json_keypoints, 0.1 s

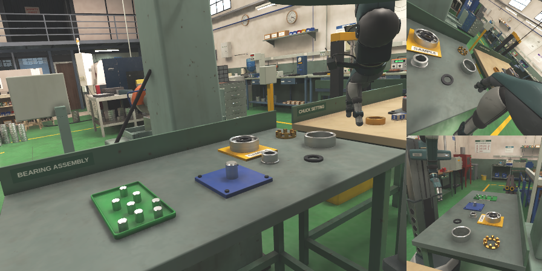R 297 -141 162, 0 0 -100, 83 -56 0, 96, tips 15 -12 123, 21 106 124, 4 106 125. Base. Camera -293 426 318, 94 -24 -23, -27 -96 -9
{"arm": {"points": [297.2, -141.1, 281.7, 249.3, -108.1, 161.7, 345.2, -173.4, 161.6], "thumb": [15.0, -12.0, 123.1], "index": [21.2, 105.6, 124.3], "middle": [4.0, 106.3, 125.3]}, "base": [0.0, 0.0, 0.000]}

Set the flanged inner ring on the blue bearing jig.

{"arm": {"points": [296.1, -141.1, 282.0, 248.4, -108.1, 162.0, 344.3, -173.4, 161.9]}, "base": [38.0, 0.0, -0.001]}
